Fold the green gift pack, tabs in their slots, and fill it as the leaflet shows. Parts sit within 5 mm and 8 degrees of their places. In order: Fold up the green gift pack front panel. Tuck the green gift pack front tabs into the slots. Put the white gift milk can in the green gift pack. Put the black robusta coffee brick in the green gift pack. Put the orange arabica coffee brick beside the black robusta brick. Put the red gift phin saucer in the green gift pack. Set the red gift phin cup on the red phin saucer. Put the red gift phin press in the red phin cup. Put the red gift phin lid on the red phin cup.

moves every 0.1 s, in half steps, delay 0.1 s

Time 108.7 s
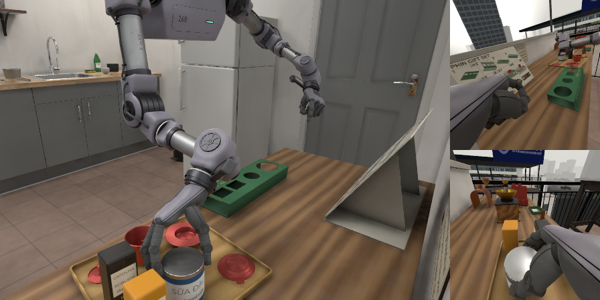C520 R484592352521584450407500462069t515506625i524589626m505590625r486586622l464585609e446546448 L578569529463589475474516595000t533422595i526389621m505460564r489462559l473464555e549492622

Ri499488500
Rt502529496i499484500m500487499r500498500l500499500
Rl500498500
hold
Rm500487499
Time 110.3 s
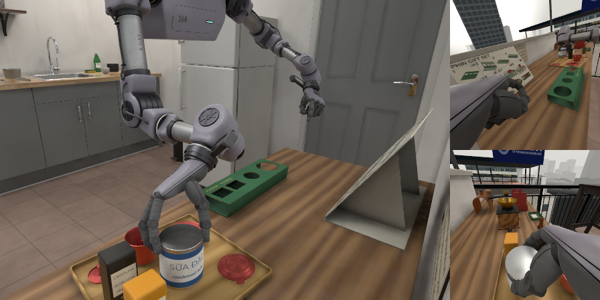C520 R484577353521584450407500462067t514509625i524589626m505591625r486584622l464584609e445546448 L578569530463589475474516595000t533422595i526389621m505460564r489462559l473464555e549492622

R500384498
R502384498
R502392498
R500412500
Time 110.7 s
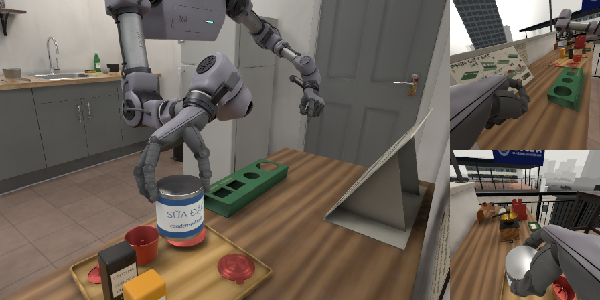C520 R484552353521584450407501462067t515509625i524589626m505591625r486584622l464584609e448544442 L578569530463589475474516595000t533422595i526389621m505460564r489462559l473464555e549492622

R500436500
R500456498
R500478498
hold
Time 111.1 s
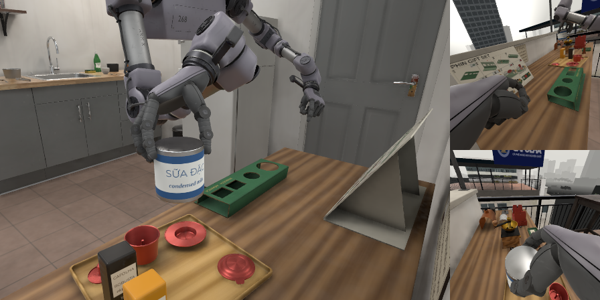C520 R484538353521584450407500462067t515509625i524589626m505591625r486584622l464584609e452541438 L578569529463589475474516595000t533422595i526389621m505460564r489462559l473464555e549492622

hold
B500501501
B497504507
B492511520
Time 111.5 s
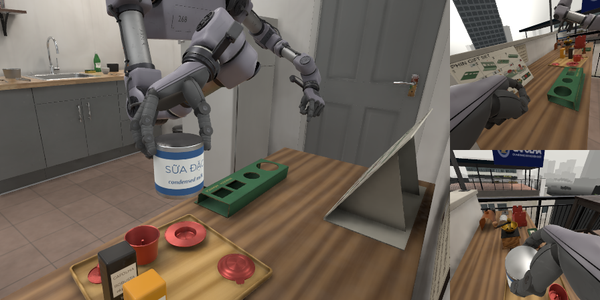C520 R484537353521584450408500462067t515509625i524589626m505591625r486584622l464584609e453541438 L578569530463589475474516595000t533422595i526389621m505460564r489462559l473464555e548492623

B487520535
B482528547
L502500504 B477534557
B473538566
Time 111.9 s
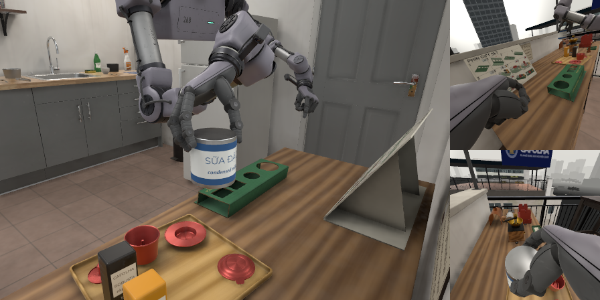C520 R504537367526584453412500452067t515509625i524589626m505591625r486584622l464584609e464541450 L577569554466589471463516592000t533422595i526389621m505460564r489462559l473464555e535492647

B470541573
B469542574
B470542573
B472540570
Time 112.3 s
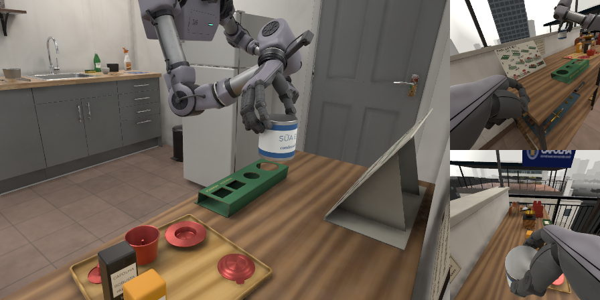C520 R532537397535584458423500436067t515509625i524589626m505591625r486584622l464584609e476541469 L568569594472589465446516583000t533422595i526389621m505460564r489462559l473464555e512492674

B475536564
B478531555
B483525543
B488518530
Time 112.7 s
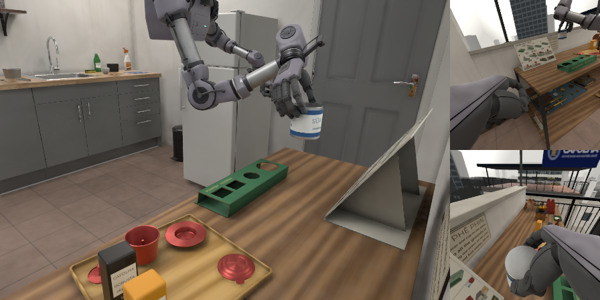C520 R554538433542584466437500423067t515509625i524589626m505591625r486584622l464584609e486541492 L552569634480589460431516571000t533422595i526389621m505460564r489462559l473464555e482492700

B494510517
hold
hold
hold
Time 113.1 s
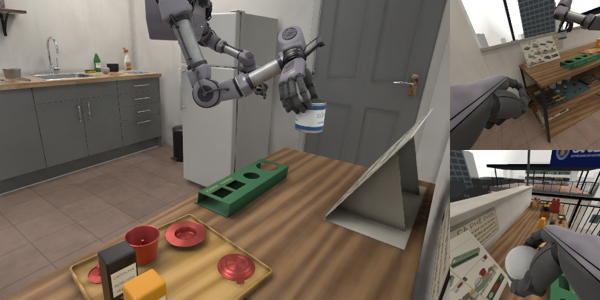C520 R559538445544584469442500419067t515509625i524589626m505591625r486584622l464584609e487541499 L545569645482589459427516567000t533422595i526389621m505460564r489462559l473464555e471492707

hold
hold
hold
hold
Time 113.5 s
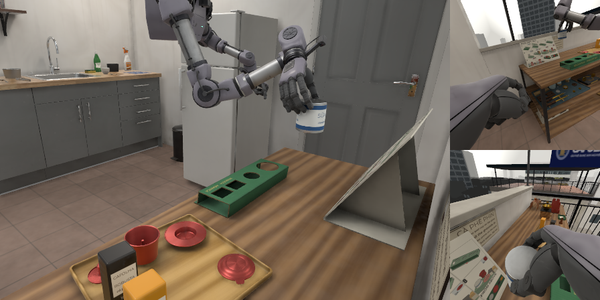C520 R559537444544584469442500419067t515509625i524589626m505591625r486584622l464584609e487541499 L546569644482589459427516567000t533422595i526389621m505460564r489462559l473464555e472492707

hold
R492510510500492500500
R485524525500482500500
R472548543500466500500
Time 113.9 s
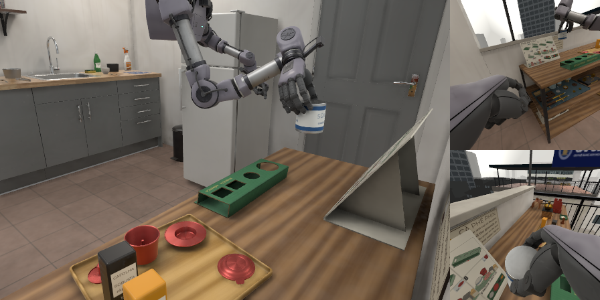C520 R558540447546584471447500415067t515509625i524589626m505591625r486584622l464584609e483543501 L546569644482589459427516567000t533422595i526389621m505460564r489462559l473464555e472492707

R465564560500454500500
R457580574500444500500
R454586580500440500500
R452590582500436500500
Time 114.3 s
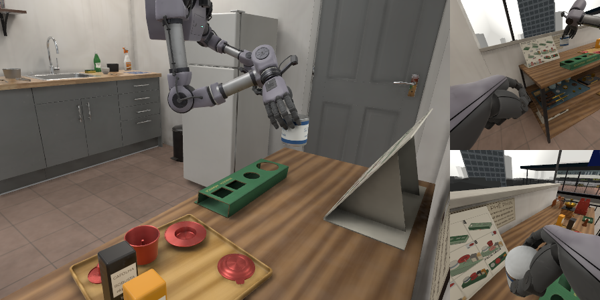C520 R552554460553584488478500402067t515509625i524589626m505591625r486584622l464584609e465548509 L546569644482589459427516567000t533422595i526389621m505460564r489462559l473464555e472492707

R456586578500438498500
R457582574500442498500
R463572566500448498500
R472554551502460500500
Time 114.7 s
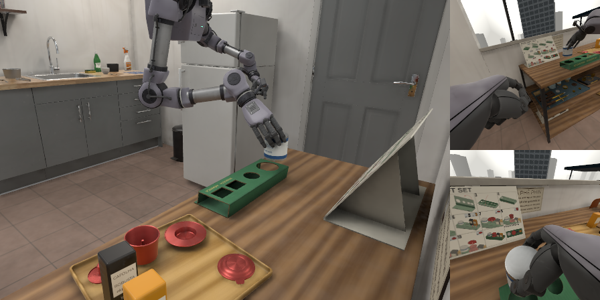C520 R541574479553584513526499403067t515509625i524589626m505591625r486584622l464584609e432545521 L545569644482589459427516567000t533422595i526389621m505460564r489462559l473464555e472492707

R482534533502474500500
R493516514500486500500
hold
R500498500
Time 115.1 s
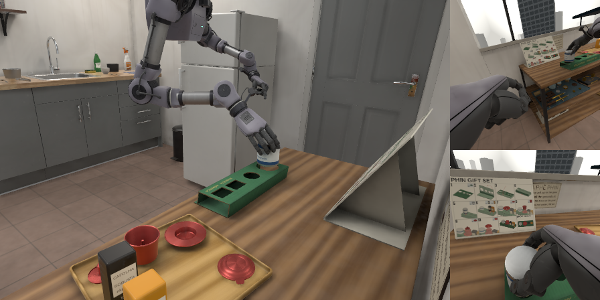C520 R539579484550584520538500407067t515509625i524589626m505591625r486584622l464584609e427543521 L545569644482589459427516567000t533422595i526389621m505460564r489462559l473464555e472492707

hold
hold
R502500496
R502504492
R502508494
